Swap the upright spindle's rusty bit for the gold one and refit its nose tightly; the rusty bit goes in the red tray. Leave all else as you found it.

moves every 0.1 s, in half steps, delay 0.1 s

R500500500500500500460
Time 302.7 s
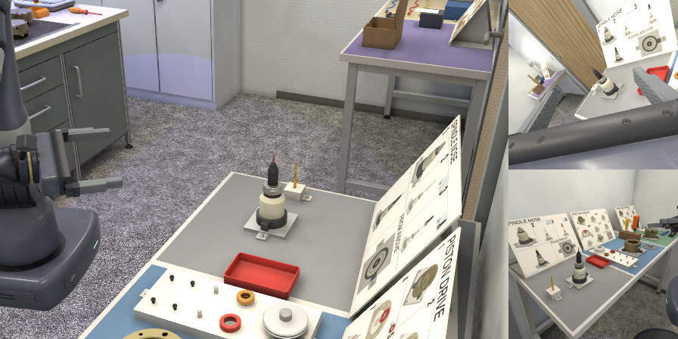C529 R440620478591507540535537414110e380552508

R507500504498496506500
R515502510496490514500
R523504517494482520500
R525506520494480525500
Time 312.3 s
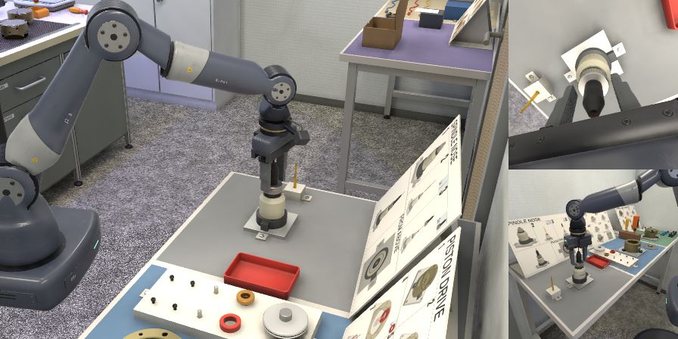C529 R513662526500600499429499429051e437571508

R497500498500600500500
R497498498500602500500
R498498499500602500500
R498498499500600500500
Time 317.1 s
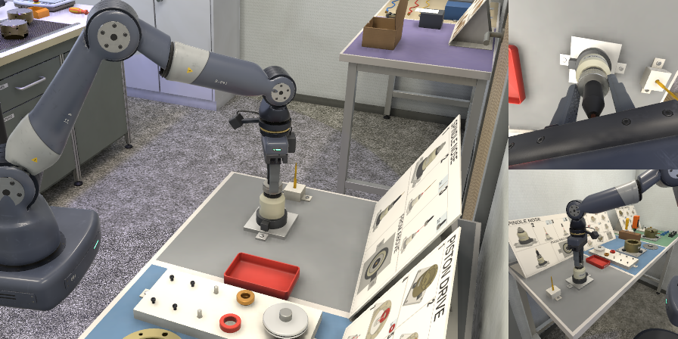C529 R512662526499600500482500598042e437571508

R499498497500390500500
R498496499500392500500
R498496499500392500500
R498496499500390500500
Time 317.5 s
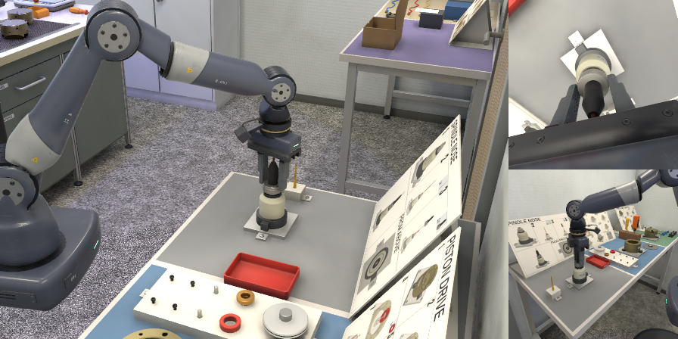C529 R512662526499600499415500552042e437571508

R498496499500390500500
R498496499500390500500
R498496499500390500500
R498496499500390500500
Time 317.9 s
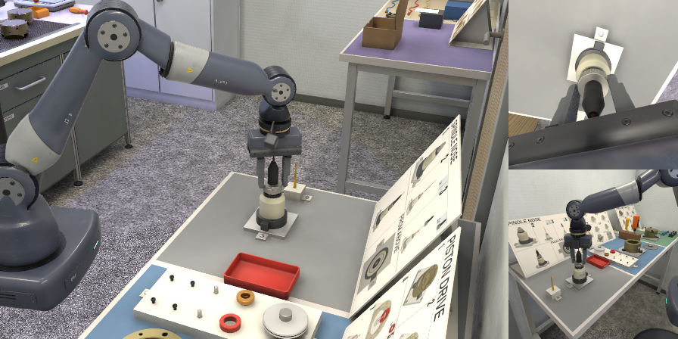C529 R512662526500600499408499462042e437571508

R498496499500390500500
R498496499500398500500
R498496499500436500500
R498496499500480500500
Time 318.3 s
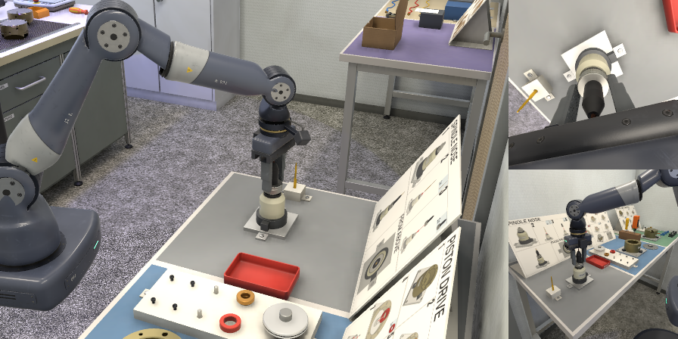C529 R512662526500600499455499410042e437571508

hold
hold
R498496499500500500510
R498496499500500500509
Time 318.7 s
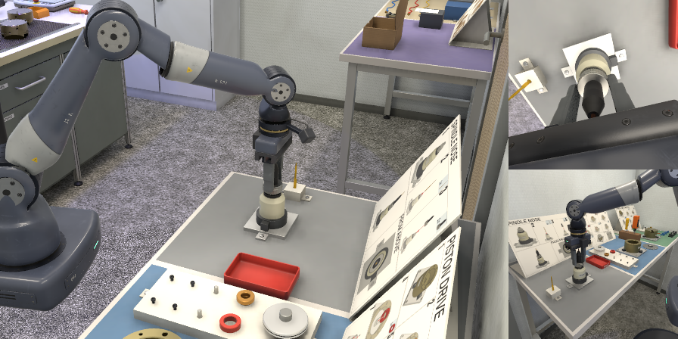C529 R512662526500600499464499407042e437571508

hold
hold
R497500498500508500500
R498500499500546500500
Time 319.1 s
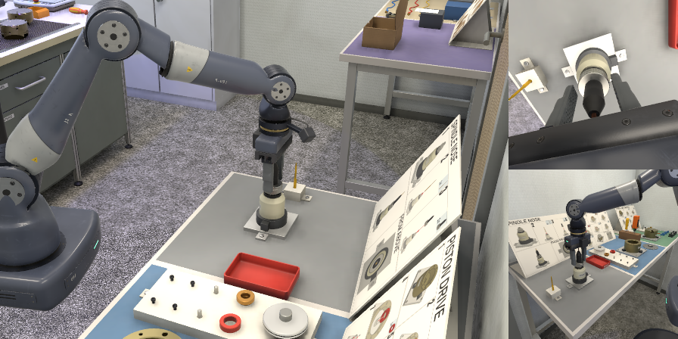C529 R512662526500600499461499408051e437571508

R499498497500588500500
R498498499500606500500
R497500498500610500500
R497500498500610500500
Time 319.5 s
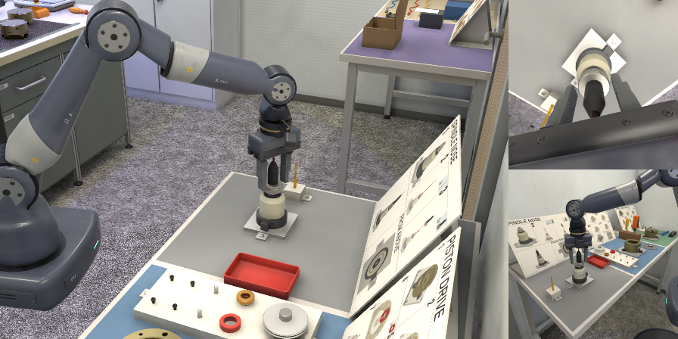C529 R513662526500600499409499458051e437571508

R498500499500608500500
R498498499500610500500
R498498499500608500500
R497498498500610500500
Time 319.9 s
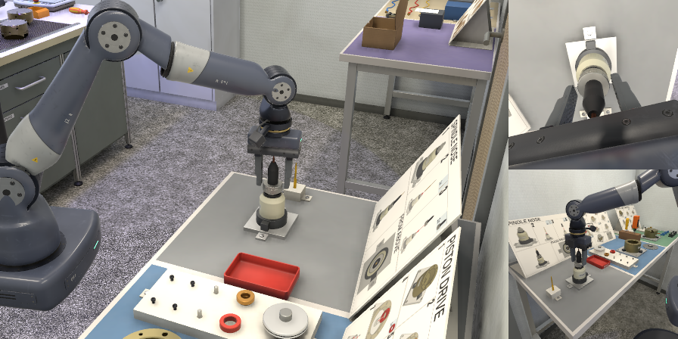C529 R513662526499600499404500529051e437571508

R497500498500608500500
R498498499500610500500
R498498499500608500500
R498500499500608500500
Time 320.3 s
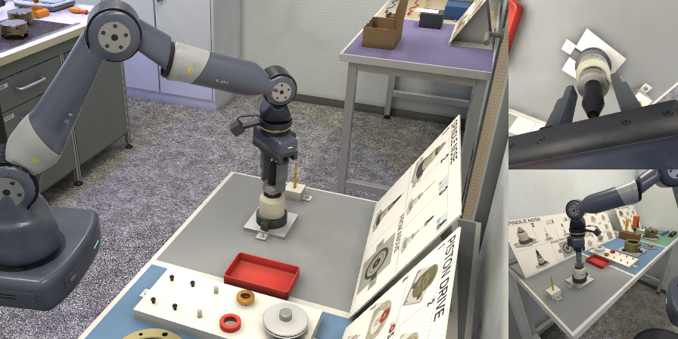C529 R513662526499600499467500594051e437571508

R498500499500610500500
R499498497500610500500
R498498496500608500500
R497498498498608499500
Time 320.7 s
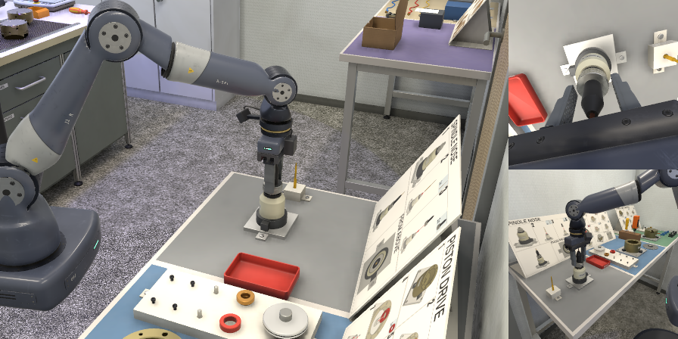C529 R513662526499600500539501592051e437571508

R498498499498610499500
R498500499501608498500
R498500499501606498500
R498498499500610500500
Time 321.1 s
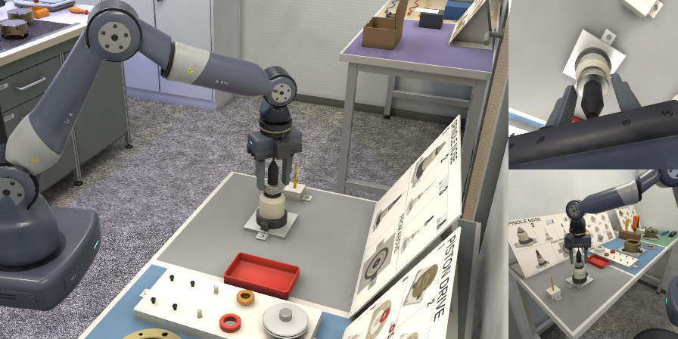C529 R513663526499600500594501533051e437571508

R498498499500610500500
R498498499500610500500
R498498499500608500500
R498500499498610499500
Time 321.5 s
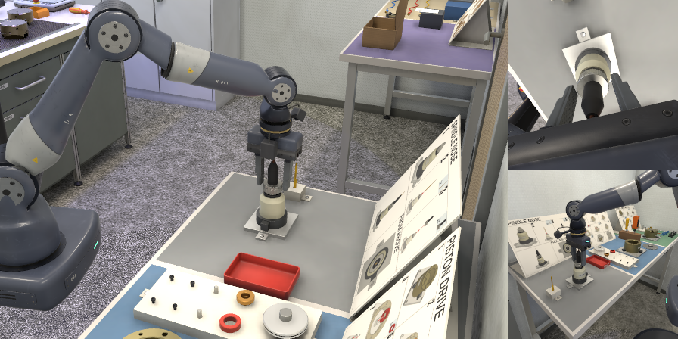C529 R513662526499600500582501443051e437571508

R497500498498600499500
R497498498500564500500
hold
hold
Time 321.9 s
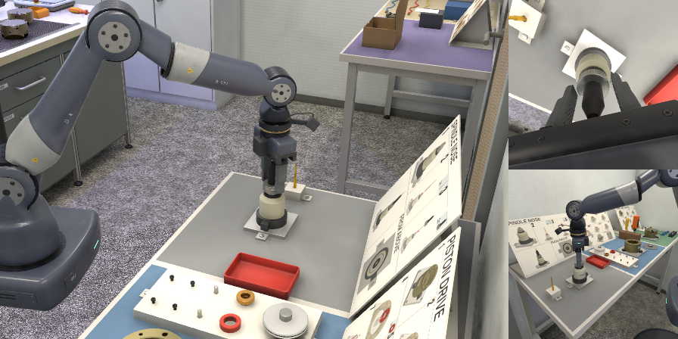C529 R512663526499600499546500411051e437571508

R498498499500500500480
hold
hold
hold
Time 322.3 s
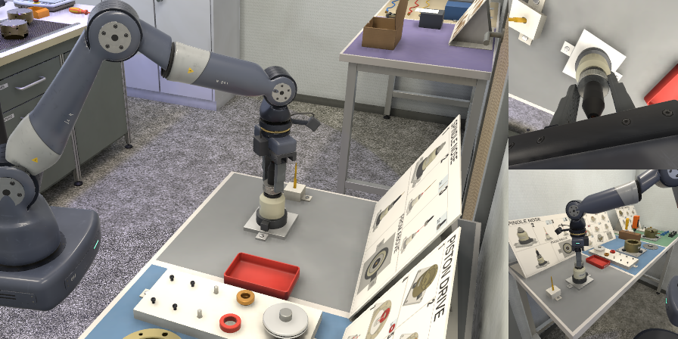C529 R512662526499600499546500411043e437571508

R498498499501492498500
R498498499501454498500
R498498499500412500500
R499498497500394500500
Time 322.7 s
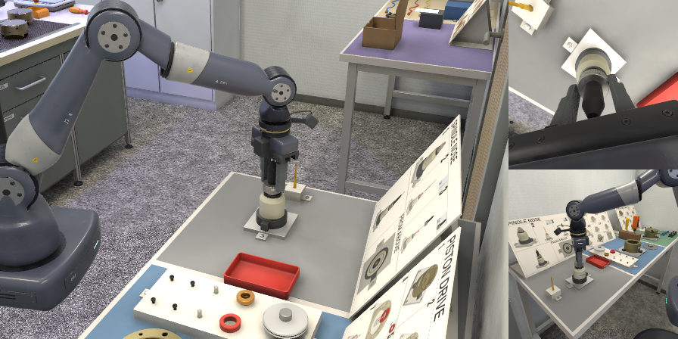C529 R512662526499600500566500425042e437571508

R499498497500392500500
R499498497500390500500
R499498497500392500500
R499498497500388500500
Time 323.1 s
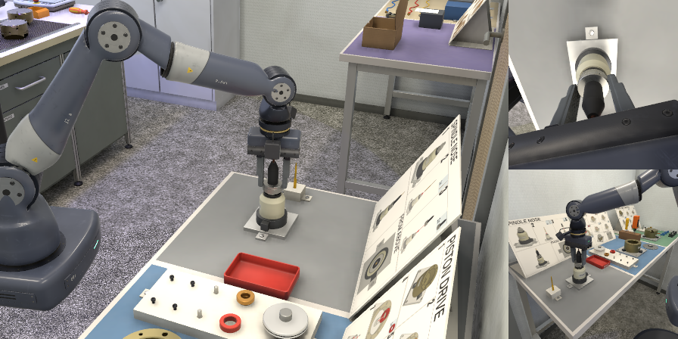C529 R512662526499600499600501498042e437571508

R499498497500390500500
R499498497502390501500
R499498497502392501500
R499498497500392500500
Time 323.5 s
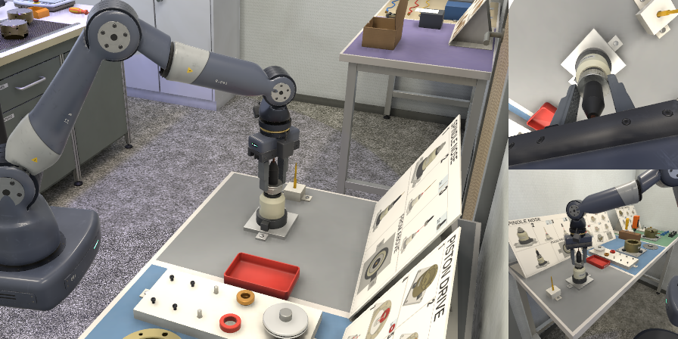C529 R512662526499600500568501573042e437571508

R499498497500390500500
R499498497500392500500
R499498497501390498500
R501498498501392498500
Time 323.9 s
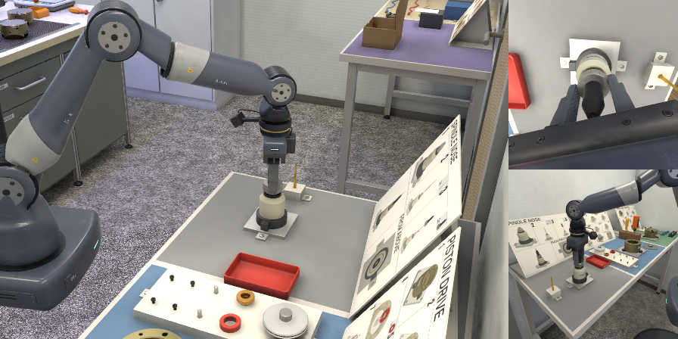C529 R512662526499600499480500598042e437571508

R501498498500392500500
R501498498500390500500
R500498500502392501500
R500498500502392501500
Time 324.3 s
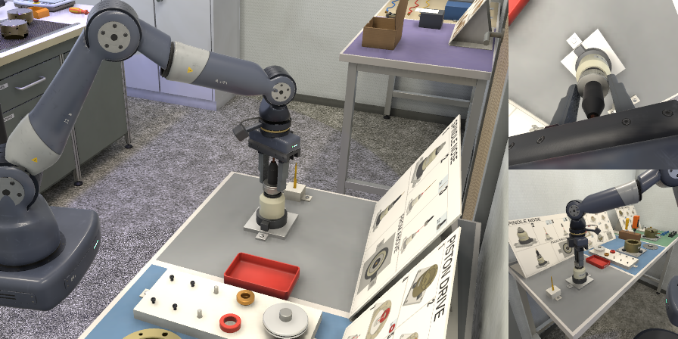C529 R512662526499600499420500560042e437571508

R500496500502390501500
R498496499502390501500
R498496499502390501500
R498496499502390501500
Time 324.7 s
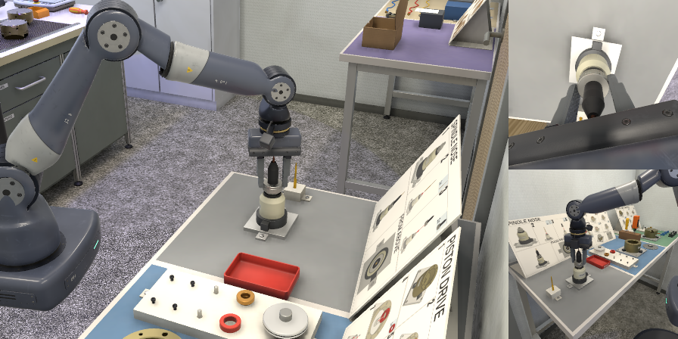C529 R512662526500600499404500470042e437571508

R498496499500392500500
R498496499500390500500
R498496499500396500500
R498496499500438500500
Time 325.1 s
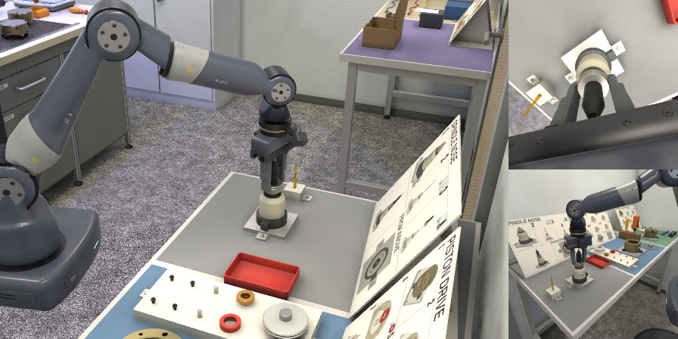C529 R512662526500600500447499415042e437571508

R498496499500478500500
hold
hold
R498496499500500500510
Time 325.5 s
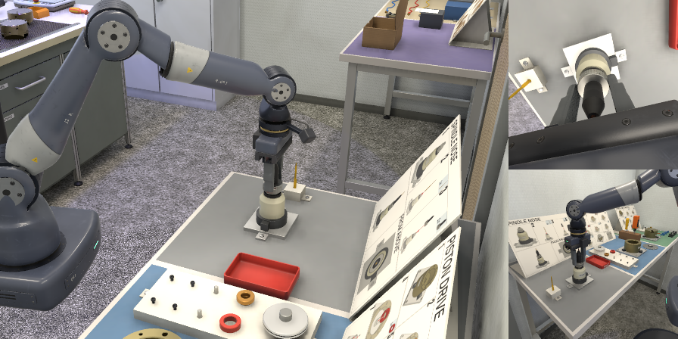C529 R513662526500600500464499407042e437571508

R498496499500500500509
hold
hold
R497500498500508500500
R497500498500544500500
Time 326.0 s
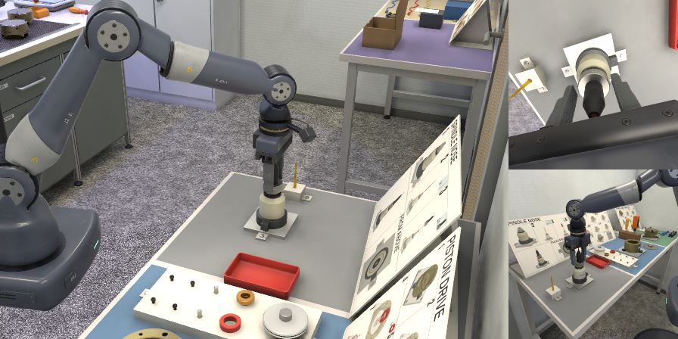C529 R513662526500600500464499407051e437571508

R498498499500582500500
R498498499500596500500
R498500499500600500500
R498500499500602500500
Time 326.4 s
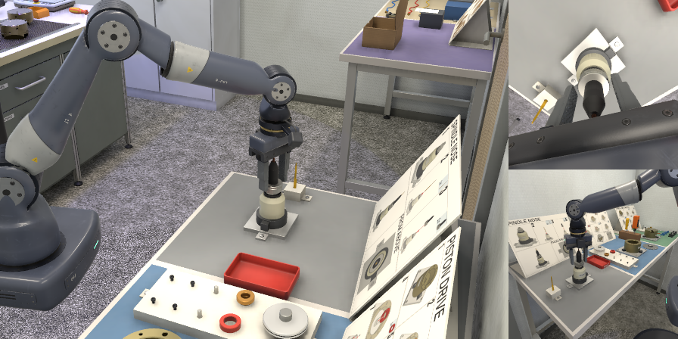C529 R513662526500600499417499444051e437571508

R498498499500602500500
R497498498500602500500
R498498496500600500500
R499500497500602500500
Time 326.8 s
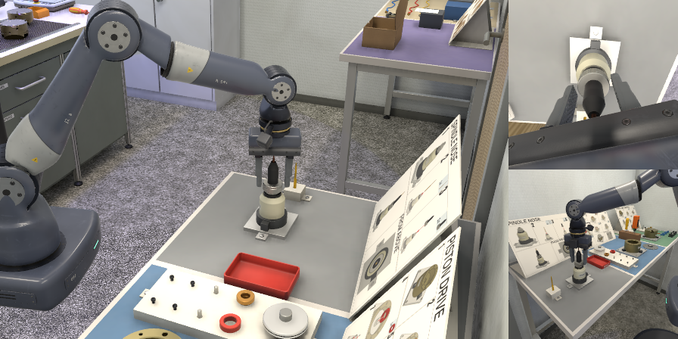C529 R512662526499600500400499509051e437571508

R498500499500602500500
R498498499500600500500
R498498499500602500500
R498498499500604500500
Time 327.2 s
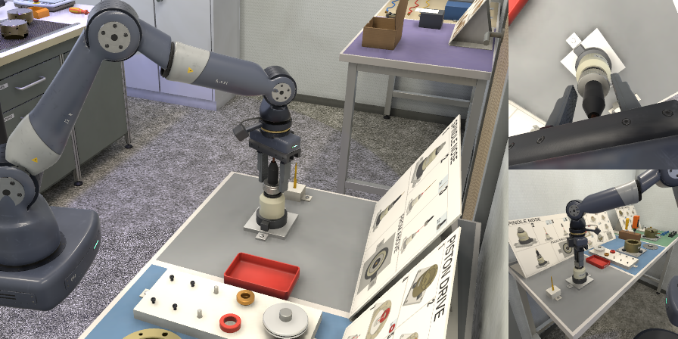C529 R513662526499600500435500576051e437571508

R497498498500602500500
R497498498500602500500
R498500499500602500500
R498500499500602500500
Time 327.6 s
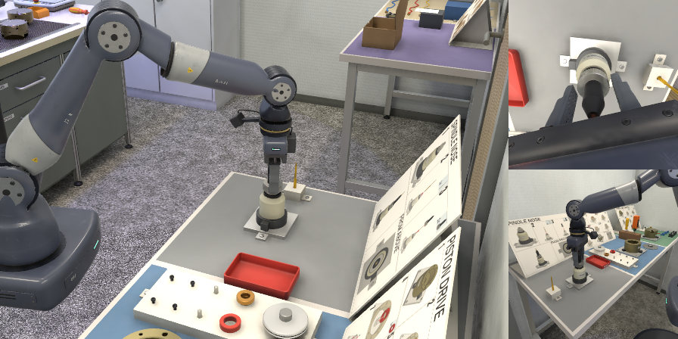C529 R512662526499600500507501600051e437571508

R498498499500600500500
R498498499500600500500
R498500499500602500500
R497500498498602499500
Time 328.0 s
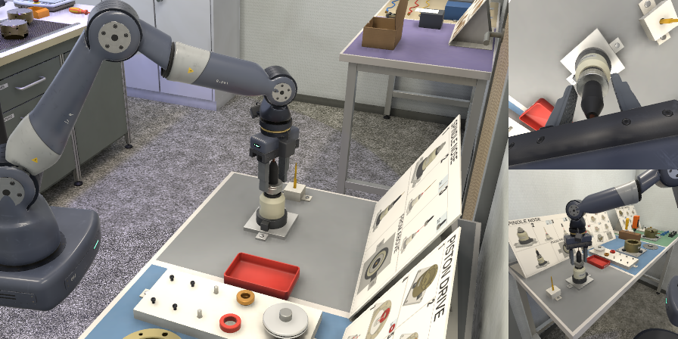C529 R513662526499600500581501558051e437571508

R497498498498602499500
R498498499501602498500
R498498499501600498500
R498498499500602500500
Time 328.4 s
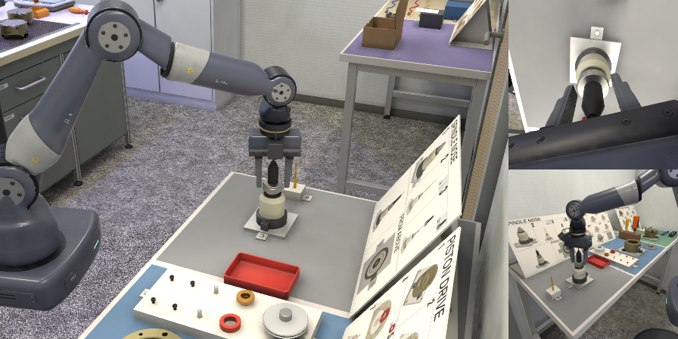C529 R512663526500600500599500484051e437571508

R498498499500602500500
R499500497500600500500
R499498497500594500500
R498498499500558500500
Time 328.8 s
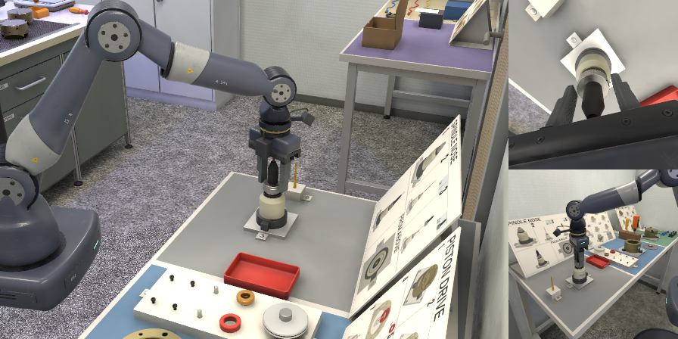C529 R513663526499600500567500426051e437571508

R498498499500520500500
hold
R497498498500500500480
hold
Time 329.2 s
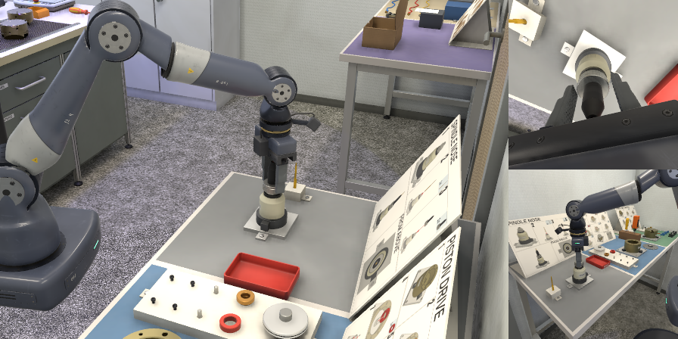C529 R513662526499600500545500411050e437571508

hold
hold
R498498499498490499500
R498498499500452500500
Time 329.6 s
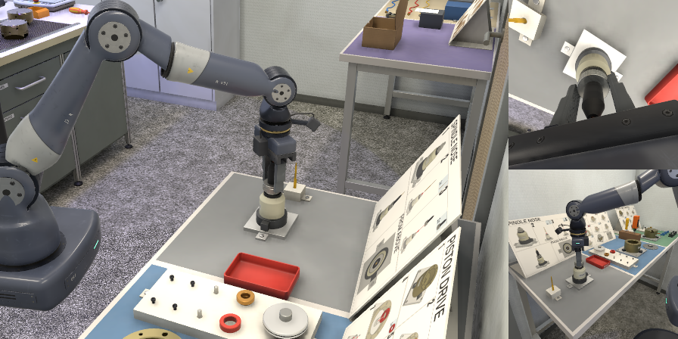C529 R512662526499600500545500411043e437571508

R498498499500412500500
R499498497501396498500
R499498497501392498500
R499498497500390500500
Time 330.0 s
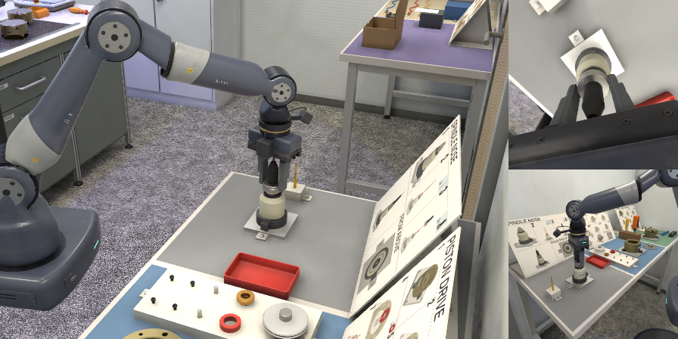C529 R512662526499600500586500448043e437571508

R499498497500392500500
R499498497500392500500
R499498497500390500500
R499498497500390500500
